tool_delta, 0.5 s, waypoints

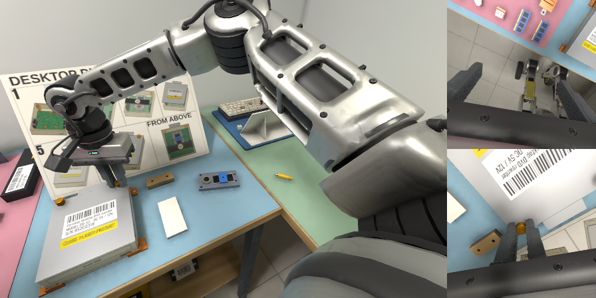R -251 337 307, 0 100 0, -100 0 -8, 14. L -407 137 6, 0 100 0, 77 0 64, 110. Head -40 38. Camera 394, 0 62 79, 100 0 0

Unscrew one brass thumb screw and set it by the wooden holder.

R500500501500500361494 L500500500500500500500 E501500
